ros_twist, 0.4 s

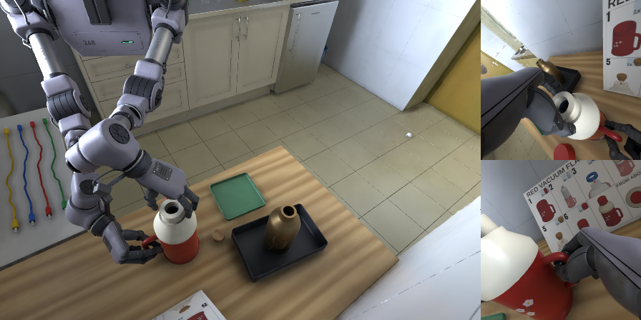R 713 115 88, 3 91 -42, 100 -4 0, 0, tips 16 43 122, 21 53 126, 5 49 125, -12 41 60, -27 38 54. L 682 176 223, 1 0 -100, -30 -96 0, 70, tips 15 -4 124, 24 -89 126, 5 -89 126, -11 -40 66, -27 -38 59. Base. Camera 1031 241 776, -65 18 -74, 19 98 7

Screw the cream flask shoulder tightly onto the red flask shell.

right_twist: {linear: {x: 0.000, y: 0.000, z: 0.000}, angular: {x: 0.00, y: 0.00, z: 0.00}}
right_gripper: {position: 0.000}
right_thumb: {thumb_x: 0.003, thumb_y: 0.002, thumb_z: 0.000}
right_index: {index_x: 0.000, index_y: -0.003, index_z: 0.000}
right_middle: {middle_x: 0.000, middle_y: 0.000, middle_z: 0.000}
right_ring: {ring_x: 0.000, ring_y: 0.000, ring_z: 0.000}
right_little: {little_x: 0.000, little_y: 0.000, little_z: 0.000}
left_twist: {linear: {x: -0.001, y: 0.001, z: -0.001}, angular: {x: 0.00, y: 0.00, z: 0.54}}
left_gripper: {position: 0.047}
left_thumb: {thumb_x: 0.000, thumb_y: -0.024, thumb_z: 0.000}
left_index: {index_x: -0.002, index_y: 0.028, index_z: 0.000}
left_middle: {middle_x: 0.000, middle_y: 0.022, middle_z: 0.000}
left_ring: {ring_x: 0.000, ring_y: 0.000, ring_z: 0.000}
left_little: {little_x: 0.000, little_y: 0.000, little_z: 0.000}
cmd_vel: {linear: {x: 0.000, y: 0.000}, angular: {z: 0.000}}
